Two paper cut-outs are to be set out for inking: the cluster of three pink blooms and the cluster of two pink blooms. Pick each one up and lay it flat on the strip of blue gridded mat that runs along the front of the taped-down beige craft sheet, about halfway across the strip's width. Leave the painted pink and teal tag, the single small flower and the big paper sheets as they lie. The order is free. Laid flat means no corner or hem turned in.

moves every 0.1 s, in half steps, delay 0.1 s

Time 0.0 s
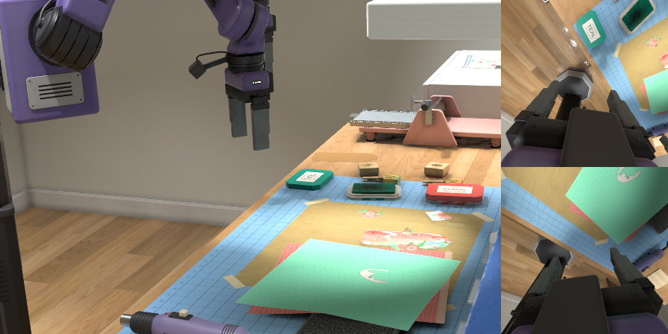C517 R490594617500600500537500407094e444489666 L496581721500600500537500407094e423503755

hold
R500506500 L500506500
R500518500e500518500 L500518500e500518500
R500538500e502536499 L500538500e500536500
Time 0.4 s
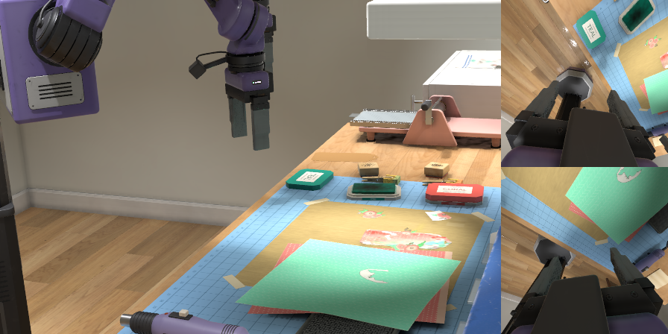C517 R490594617500600500537500407094e445489666 L496581721500600500537500407094e423503755

R500556500e502552499 L500556500e500552500
R500566500e504560498 L500566500e502560499
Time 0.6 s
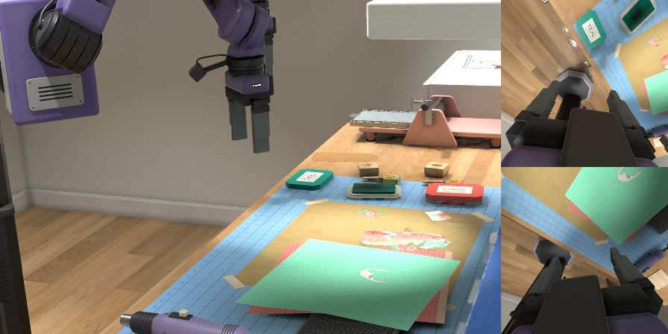C517 R490597617500600500537500407094e445493666 L496584721500600500537500407094e423507755

R500566500e504562500 L500568500e502562499
R498562501e502560499 L500562500e500560500
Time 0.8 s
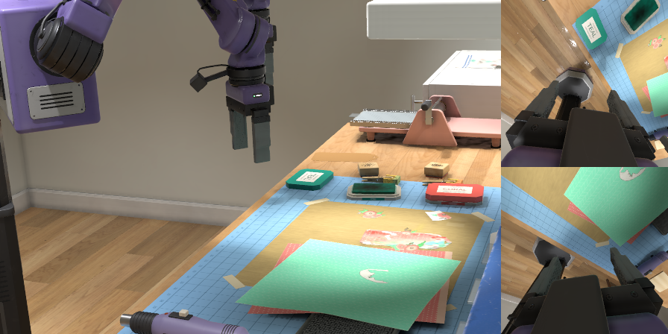C517 R490603617500600500537500407094e445498666 L496590721500600500537500407094e423511755

R498548501e494556502 L500550500e498556501
R498530501e492540501 Le496540502
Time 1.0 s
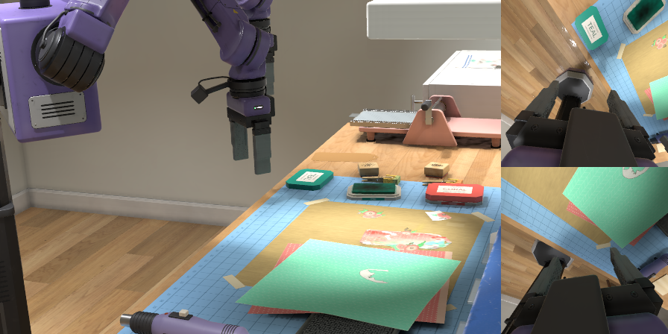C517 R490606617500600500537500407094e445500666 L496594721500600500537500407094e423514755

R500514500
hold
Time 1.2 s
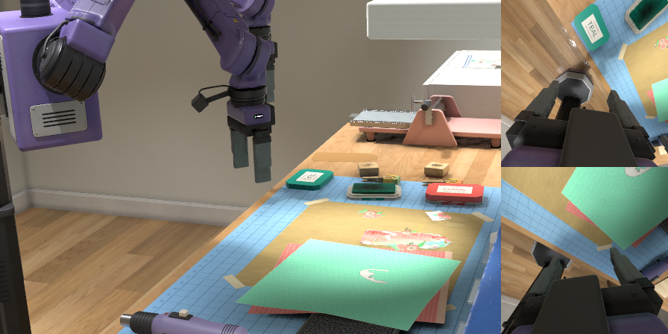C517 R490610617500600500537500407094e445504666 L496597721500600500537500407094e423518755

hold
hold
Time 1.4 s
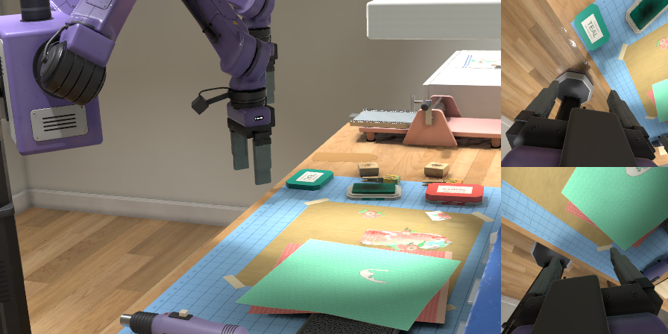C517 R490610617500600500537500407094e444505666 L496597721500600500537500407094e423519755

R524512500500488500485
R549522503499474498500
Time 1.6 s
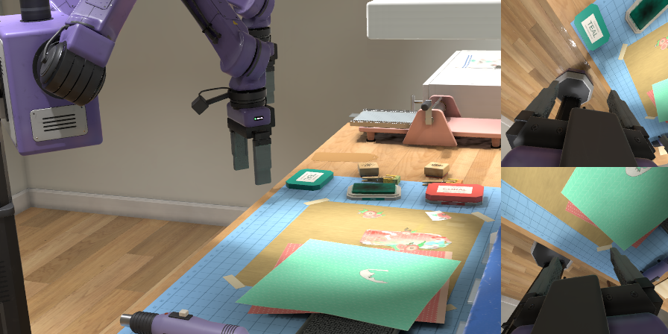C517 R490610617500600500537500407094e444505666 L496597721500600500537500407094e423519755

R574532505499460498500
R587538506499454498500
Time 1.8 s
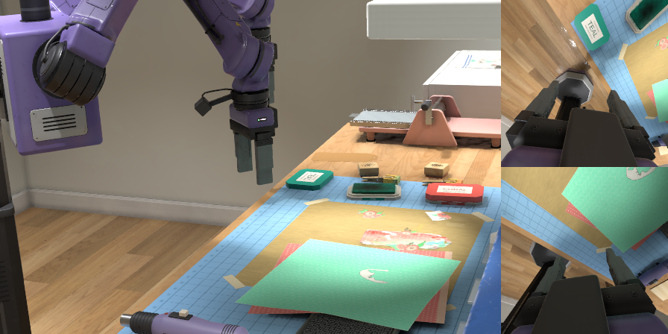C517 R493611617500600500541500409079e446505665 L496597721500600500537500407094e423519755

R592540506499450498500e557526460
R595540507498450496500
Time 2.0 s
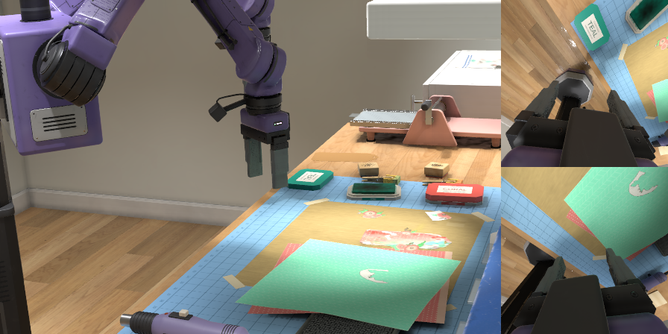C517 R501615617500600500554500416079e453508661 L496597721500600500537500407094e423519755

R595538507498448496500e559542475 L498500501
R597538508498448496500e560556492
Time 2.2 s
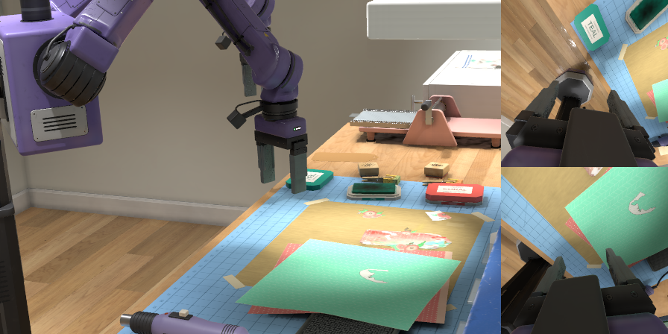C517 R506617618500600500563499422079e455510659 L496597721500600500537500407094e423519755

R597540508498448496500e560566498
R597540508500450496500e558570499
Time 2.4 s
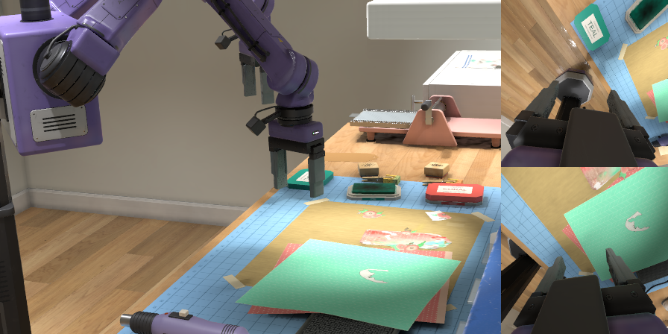C517 R515621618501600499575499434079e462516658 L496597721500600500537500407094e423519755

R596540506500450496500e555576500
R596540506500448496500e552580499
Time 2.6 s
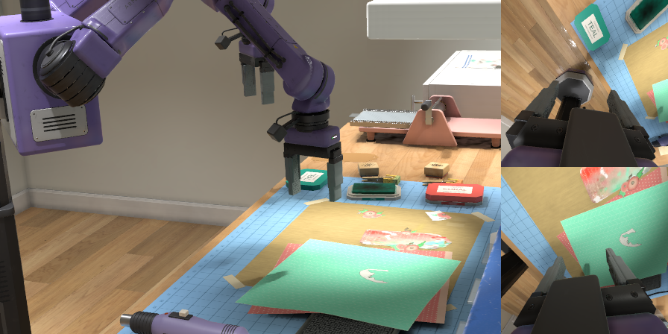C517 R521623619502600499581498442079e464519658 L496597721500600500537500407094e423519755

R596540506498448496500e550582494
R596540506498448496500e547584488
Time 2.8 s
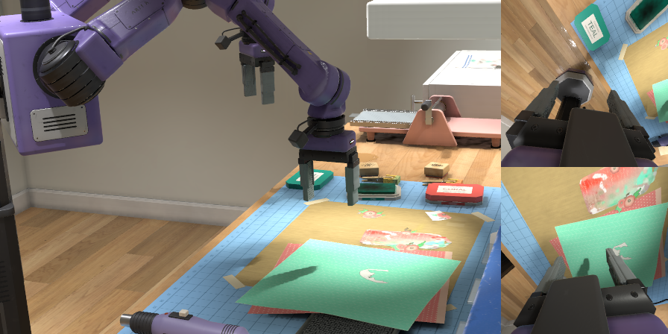C517 R530627620503600500590498456079e471528658 L496597721500600500537500407094e423519755

R597540508498448496500e544586481
R596542506500448496500e542592476
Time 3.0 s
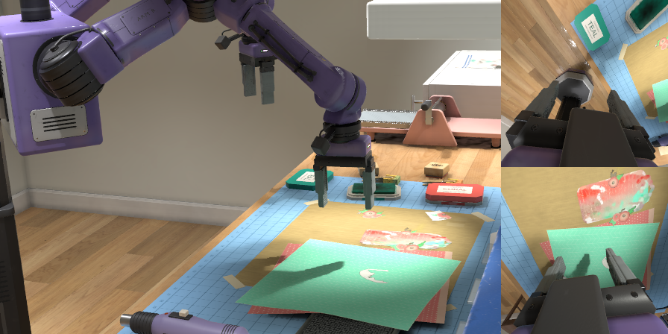C517 R537630620503600500595497469079e474534657 L496597721500600500537500407094e423519755

R596542506500448496500e537596469
R595542507500448496500e535600459
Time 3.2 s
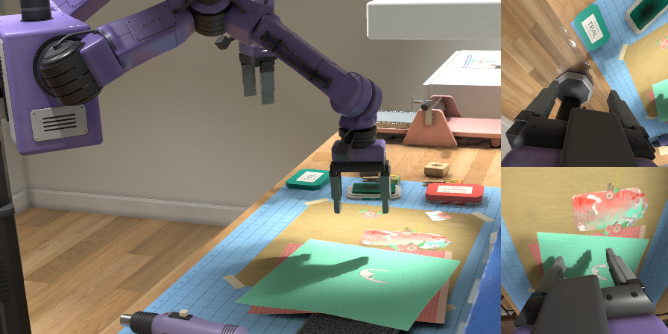C517 R545633621503600500598497482079e477542654 L496597721500600500537500407094e423519755

R593546508498448496500e530608448
R586552509498450496500e525616437
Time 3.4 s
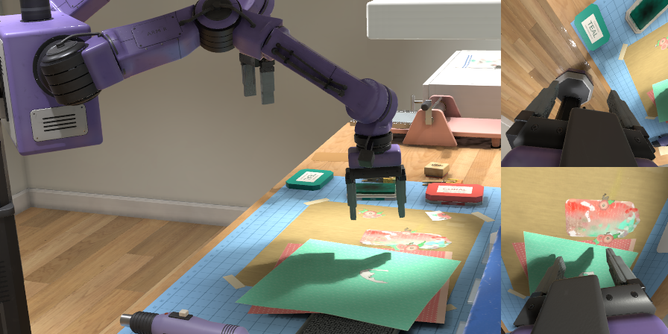C517 R550636621504600501600496492079e479546653 L496597721500600500537500407094e423519755

R568558506498452496500e516612436
R548560505500458496500e510594437
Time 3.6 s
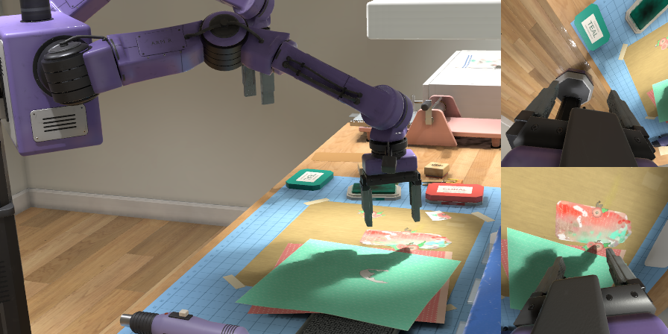C517 R557639621504600501600496506079e481554648 L496597721500600500537500407094e423519755

R528546503500470496500e503564457
R514528503
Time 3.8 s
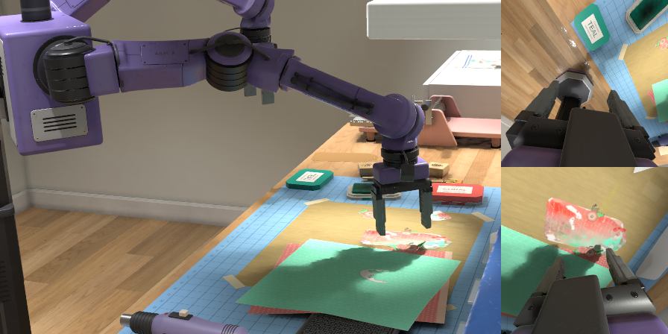C517 R562644622504600501598495518079e482563643 L496597721500600500537500407094e423519755

R505510502
hold
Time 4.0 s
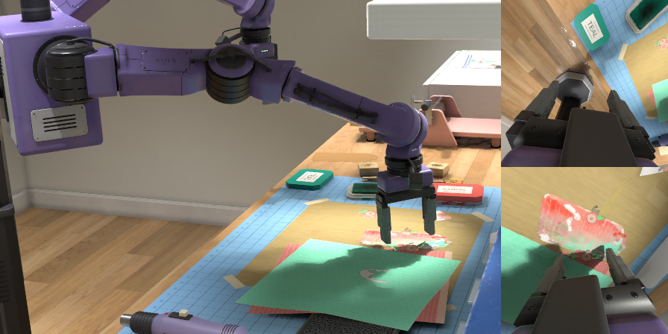C517 R563647622505600502597494525079e482567640 L496597721500600500537500407094e423519755

hold
hold
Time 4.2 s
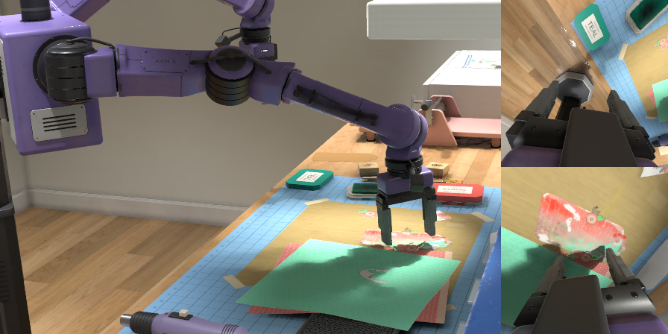C517 R563647622506600501597494525079e482567640 L496597721500600500537500407094e423519755

R500502500
R500506500500498500500
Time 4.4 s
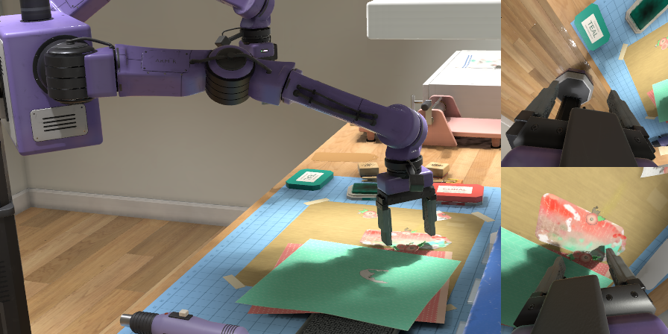C517 R563647622506600502597494525079e482567640 L496597721500600500537500407094e423519755

R501512502
R499514503499496503500
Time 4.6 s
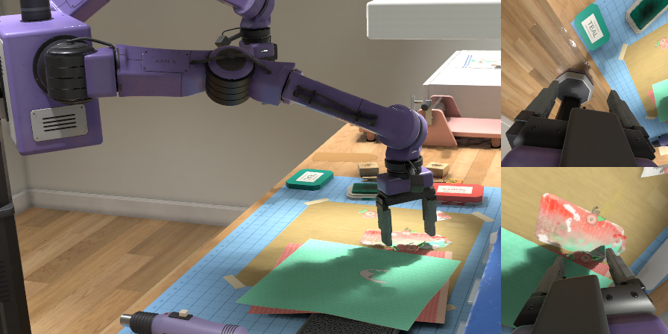C517 R563648622506600502597494525079e482567640 L496597721500600500537500407094e423519755

R499516503
R500516500
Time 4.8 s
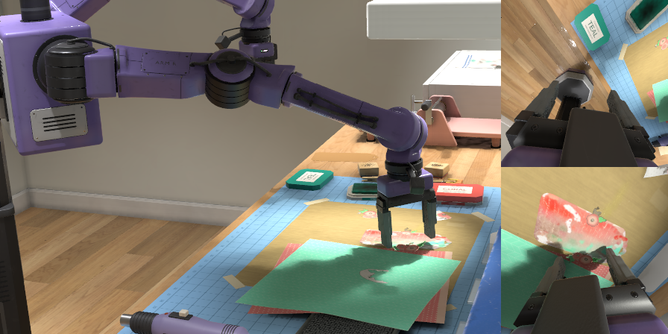C517 R563649622505600501596494526079e482568640 L496597721500600500537500407094e423519755

R500514500
R500512500
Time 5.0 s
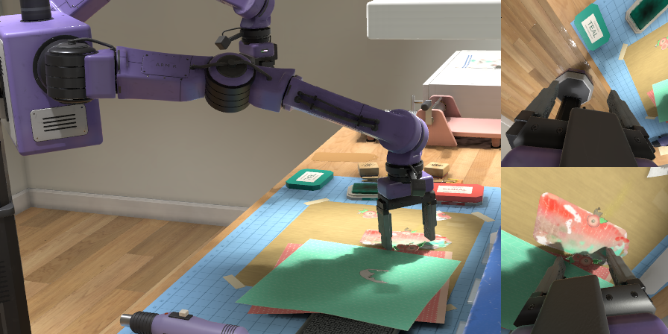C517 R563651622505600501596495527079e482571638 L496597721500600500537500407094e423519755

R501510502
R500508500
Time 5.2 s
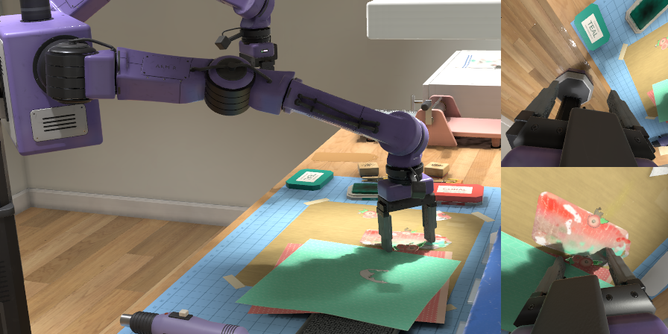C517 R563651622505600501596495527079e482571637 L496597721500600500537500407094e423519755

R500500500
hold
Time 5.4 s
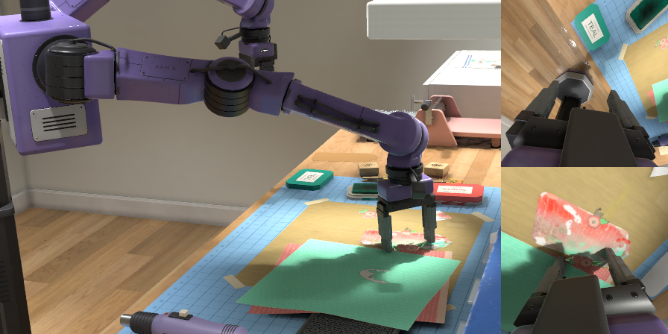C517 R563651623505600501596495527079e482572637 L496597721500600500537500407094e423519755

hold
hold
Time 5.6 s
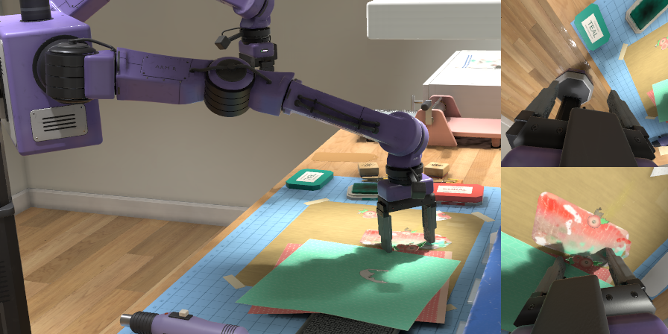C517 R563651623505600501596495527079e482572637 L496597721500600500537500407094e423519755

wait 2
R500498500
R500496500
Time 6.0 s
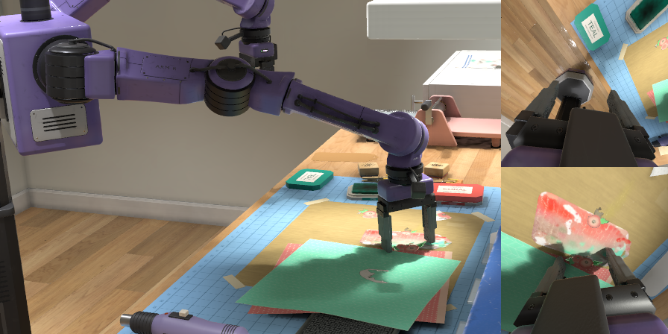C517 R563651622505600501596495527079e482572637 L496597721500600500537500407094e423519755

hold
hold
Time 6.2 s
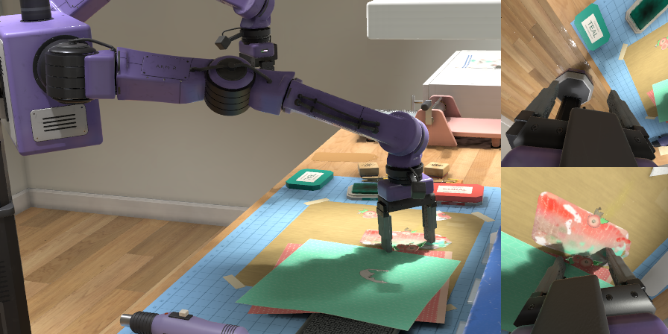C517 R563651622505600501596495527079e482571638 L496597721500600500537500407094e423519755

hold
hold
R500500500500500500487
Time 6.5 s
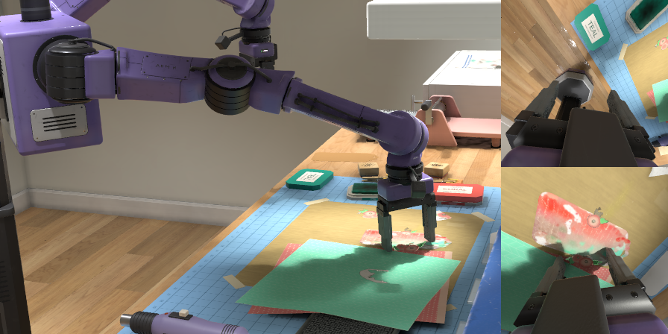C517 R563651622505600501596495527079e482571638 L496597721500600500537500407094e423519755

R498500501
hold
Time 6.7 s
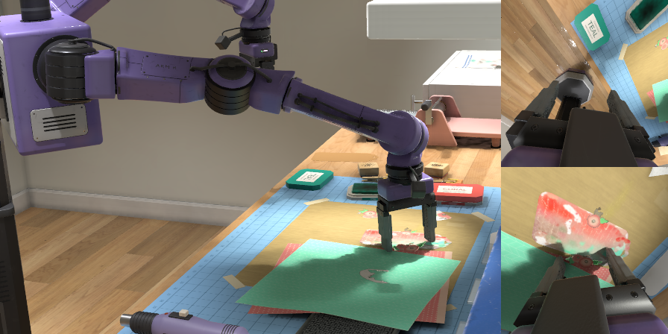C517 R563651622505600501596495527077e482571638 L496597721500600500537500407094e423519755

hold
hold
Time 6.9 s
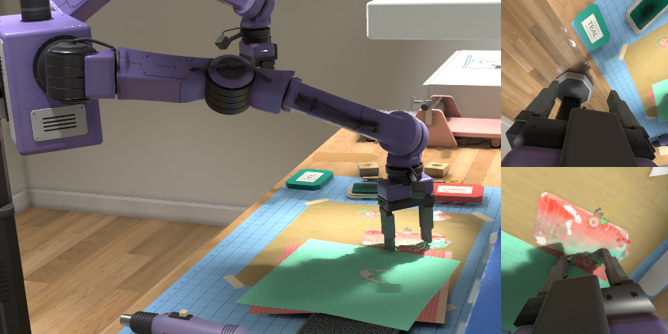C517 R563651622505600501596495527066e482571638 L496597721500600500537500407094e423519755

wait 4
R500490500
R498478501
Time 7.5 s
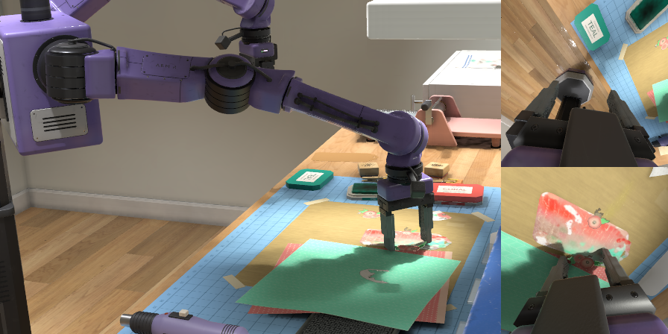C517 R563651623505600501596495527066e482571638 L496597721500600500537500407094e423519755

R492460501
R486448504
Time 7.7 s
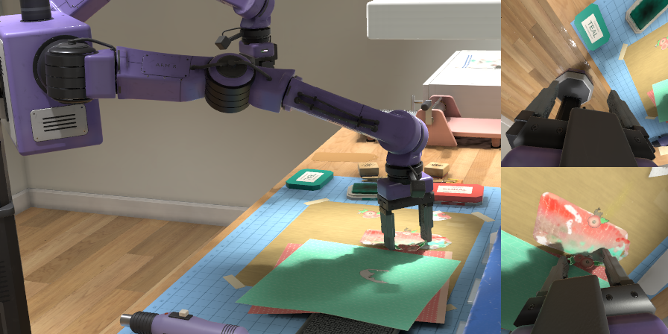C517 R563649623505600501596495527066e482568640 L496597721500600500537500407094e423519755

R486454502
R488470503
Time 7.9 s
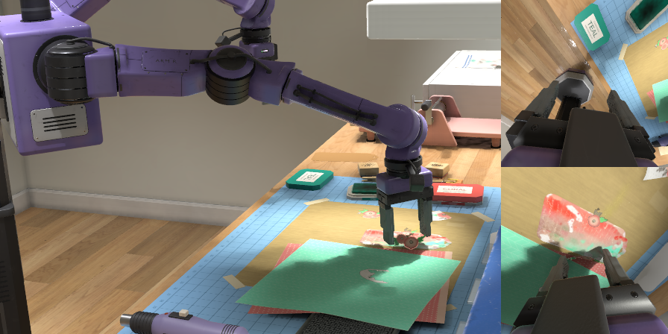C517 R563647623505600501596495527066e482566642 L496597721500600500537500407094e423519755

hold
hold
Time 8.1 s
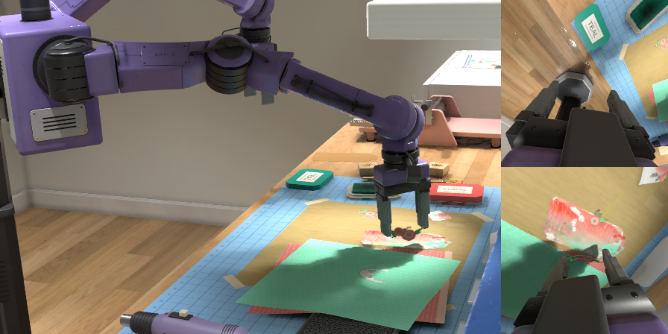C517 R561643623505600501596495527066e482562645 L496597721500600500537500407094e423519755

hold
hold
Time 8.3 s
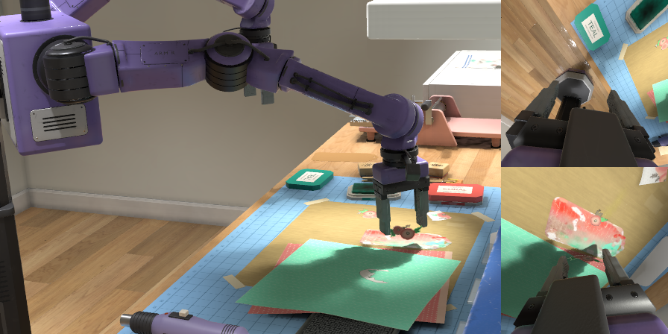C517 R561643623505600501596495527066e482561645 L496597721500600500537500407094e423519755

hold
hold
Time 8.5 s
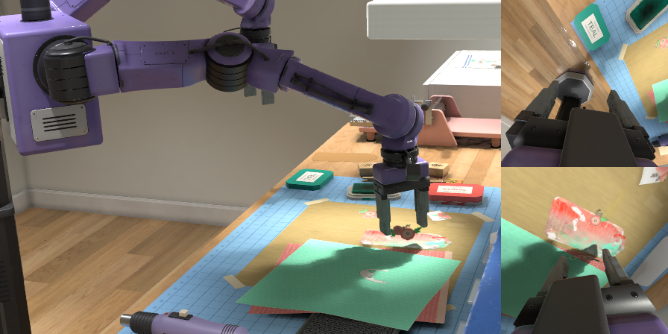C517 R561643623505600501596495527066e482561645 L496597721500600500537500407094e423519755

hold
hold
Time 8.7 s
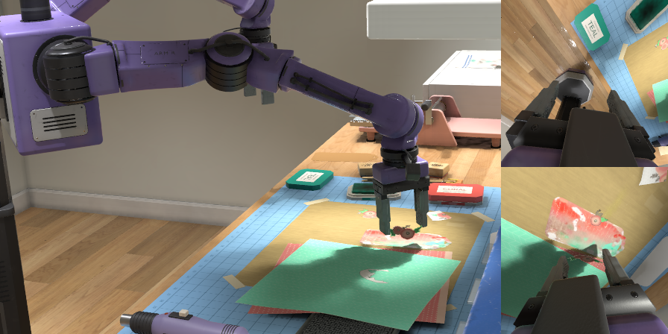C517 R561643623505600501596495527066e482561645 L496597721500600500537500407094e423519755

hold
hold
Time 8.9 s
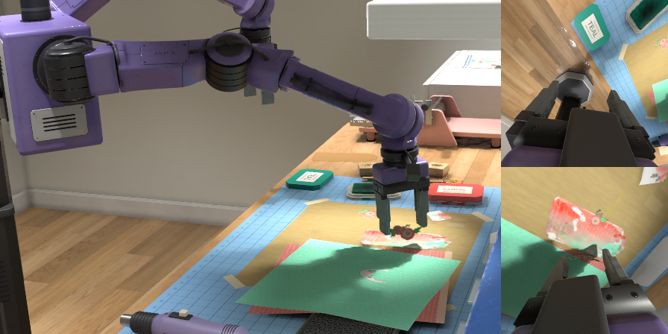C517 R561643623505600501596495527066e482561645 L496597721500600500537500407094e423519755

hold
hold
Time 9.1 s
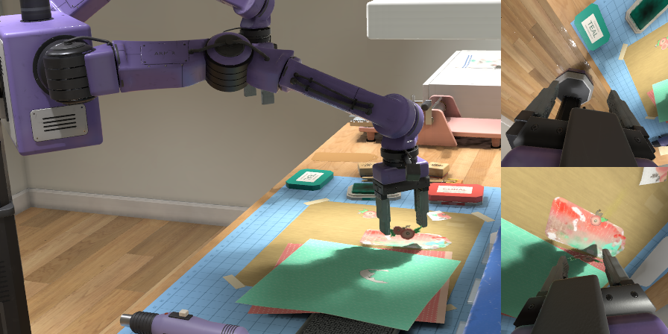C517 R561643623505600501596495527066e482562645 L496597721500600500537500407094e423519755

hold
R476496506
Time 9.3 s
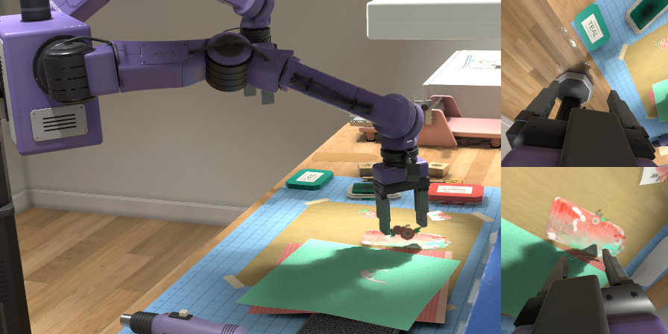C517 R561643623505600501596495527066e482562645 L496597721500600500537500407094e423519755

R447490514
R412486523500498500500
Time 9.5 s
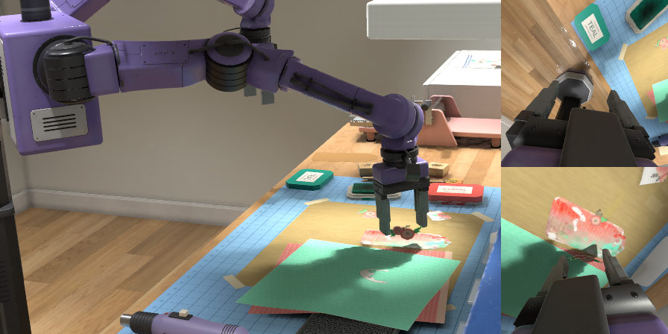C517 R560643623505600502596495527066e482559649 L496597721500600500537500407094e423519755

R384484528
R365486530500496500500
